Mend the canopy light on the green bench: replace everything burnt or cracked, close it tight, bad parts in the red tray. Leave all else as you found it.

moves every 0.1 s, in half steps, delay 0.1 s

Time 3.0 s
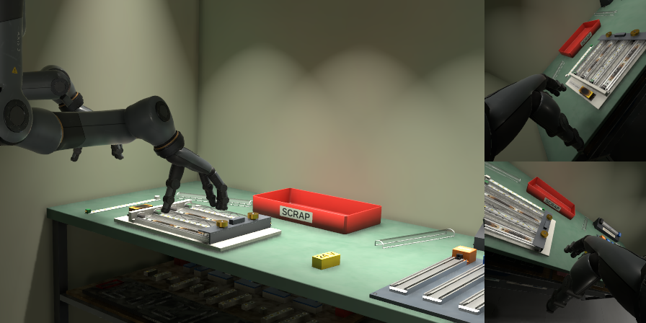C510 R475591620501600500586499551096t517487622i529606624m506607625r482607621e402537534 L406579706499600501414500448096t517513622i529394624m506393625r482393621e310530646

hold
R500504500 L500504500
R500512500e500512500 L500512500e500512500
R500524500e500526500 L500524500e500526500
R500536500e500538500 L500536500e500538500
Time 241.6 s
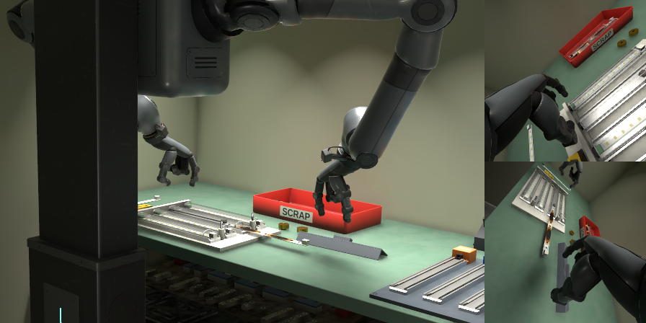C510 R556595633513599502462503592046t517504622i527589624m506544575r487540566e576485549 L461597715501600501427501432033t517485610i527416619m506456575r487460567e371496689

R585482479503568508500 L585500418500486500500t500495499i499511496
R585484479503568508500 L585500418500488500500t500497500e556588507
R583484480503566508500 L583500418500488500500i500500499r500500499e568588505
R577486482503562508500 L585498416500486500500t500503500i500501500r500499500e577592496
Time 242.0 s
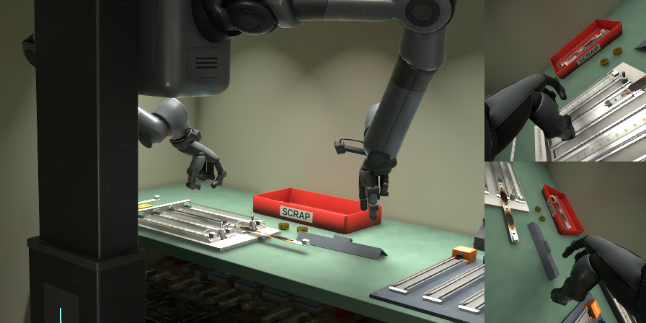C510 R575592627506600499512500599046t517504622i527589624m506544575r487540566e573485537 L479597697500600501435501424018t517477607i526430609m506456575r487460567e381514691

R567488484503552506500 L587498416500486502500t500499500i500501500r500500501e586592487
R546492488501536504500 L587498418500486502500t501502500i500503500r500500499e596586478
R527494493500522502500 L585500416500486500500t500501500i500501500r500501500e601578469
L583500416500486500500t500500499i500501500e604568463
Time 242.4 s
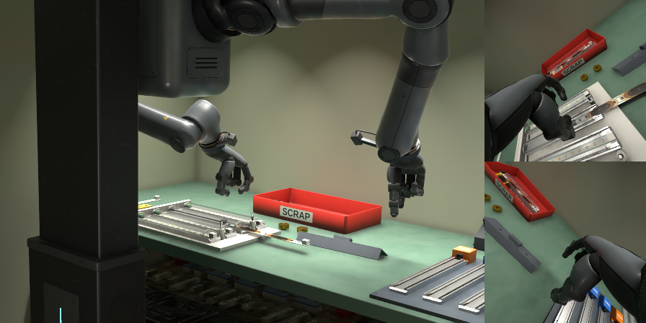C510 R588589624500600500548500588046t517504622i527589624m506544575r487540566e571484534 L498597679500600500443500418018t517477608i526431609m506456575r487460567e399533688

L576508425500488500500t500497499i500503499m500500498r500500499
L555526447500492500500t500499500i500500501m500500501r500499500
R500500500 L533538466500496500500t500498500i500502499m500500499r500500499
L514538486t500499501i500499501m500500501r500500501
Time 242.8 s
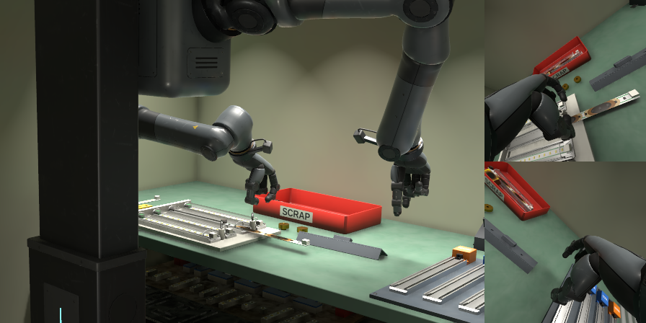C510 R590589624500600500552501585046t517504622i527589624m506544575r487540566e571484534 L513600664500600500450500413016t517477607i526433608m506456574r487460566e418545680

L502526498i500499500
L498512502
hold
hold
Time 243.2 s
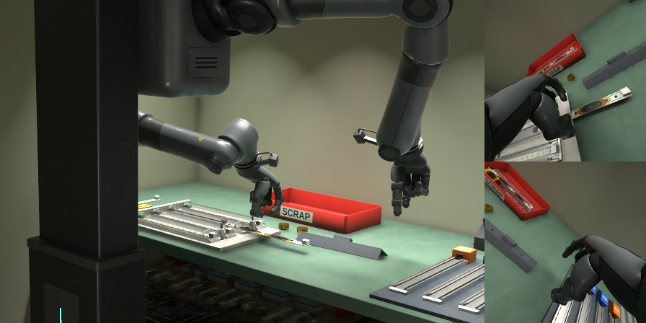C510 R590589624500600500552501586046t517504622i527589624m506544575r487540566e571484534 L515605662500600500451500413016t517476608i526432609m506456575r487460567e421547677

hold
hold
hold
L498508502
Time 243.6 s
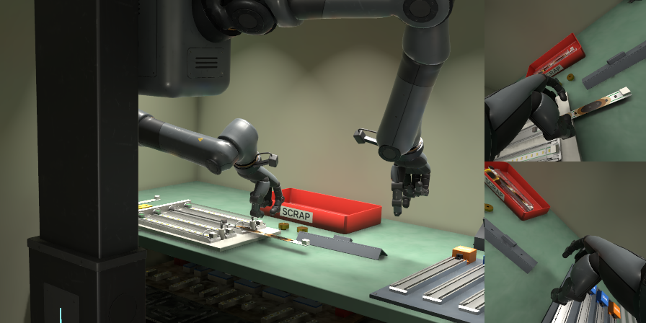C510 R590589624500600500552501586046t517504622i527589624m506544575r487540566e571484534 L515606662500600500451500413016t517476608i526431609m506456575r487460567e421547677

L496520503
L494532503498498500500e498500502
L493538505
L495536505
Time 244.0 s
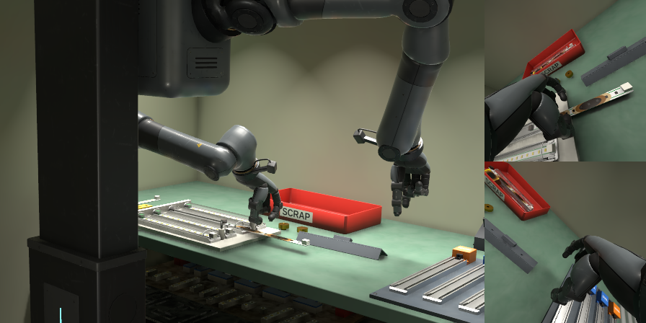C510 R590589624500600500552501586046t517504622i527589624m506544575r487540566e571484534 L514611663500600499452500413016t517476608i526431609m506456575r487460567e420547677

L498530502
L500524500
L500518498
L500510498
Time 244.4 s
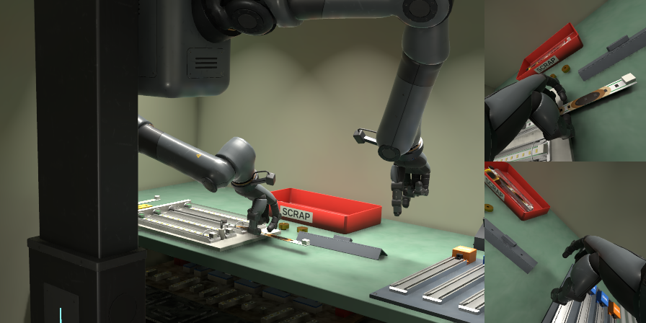C510 R590589624500600500552501586046t517504622i527589624m506544575r487540566e571484534 L514617663500600499452499413016t517476608i526431609m506456575r487460567e420548676

hold
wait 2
Lt500495500i500505500
hold
L500498500i500505500
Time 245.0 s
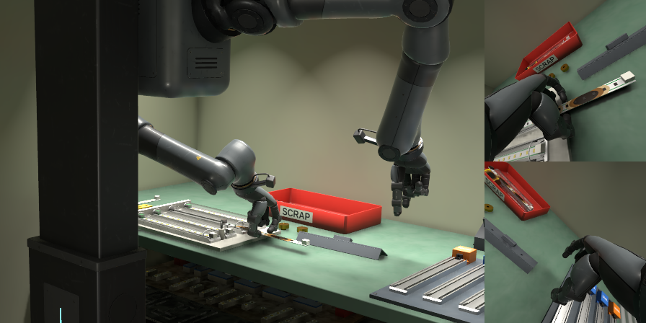C510 R590589624500600500552501586046t517504622i527589624m506544575r487540566e571484534 L514618663500600499452499413014t517475608i526432609m506456575r487460567e420548675

Li500505500
Li500505500
Lt500499500i500505500
Lt500497500i500500499
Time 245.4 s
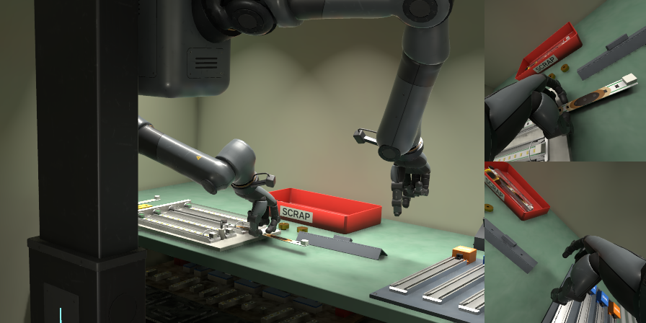C510 R590589624500600500552501586046t517504622i527589624m506544575r487540566e571484534 L514617663500600499452499413007t518471608i525439609m506456575r487460567e420548675

Li500499500
Lt500496500
Lt500496499
Lt500496500
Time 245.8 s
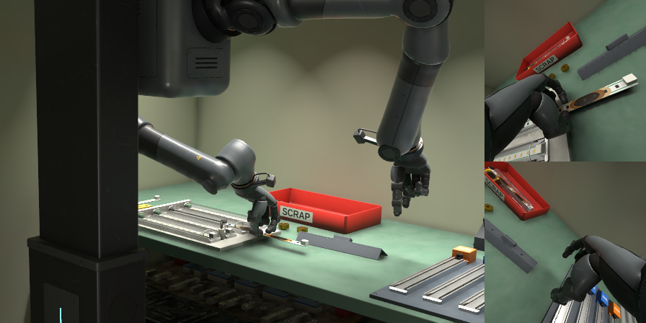C510 R590589624500600500552501586046t517504622i527589624m506544575r487540566e571484534 L514617663500600499452499413004t518467608i525438609m506456575r487460567e420548675

Lt500501499i500502499
Lt500499498i500504498m500500498r500500498
Lt500498498i499505498m500500497r500500497
hold
Lm500500497r500500497
Lm500500497r500500497
